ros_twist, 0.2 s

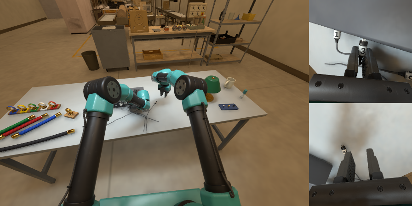R 803 -153 882, 0 1 -100, -57 -82 0, 26. L 738 139 828, 25 64 -73, 7 -76 -64, 12. Camera 52 -7 1506, 72 -6 -69, -9 -100 0

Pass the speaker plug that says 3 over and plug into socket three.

right_twist: {linear: {x: 0.000, y: 0.000, z: 0.000}, angular: {x: 0.00, y: 0.00, z: 0.00}}
right_gripper: {position: 0.026}
left_twist: {linear: {x: 0.018, y: 0.000, z: 0.001}, angular: {x: 0.00, y: 0.00, z: 0.00}}
left_gripper: {position: 0.000}
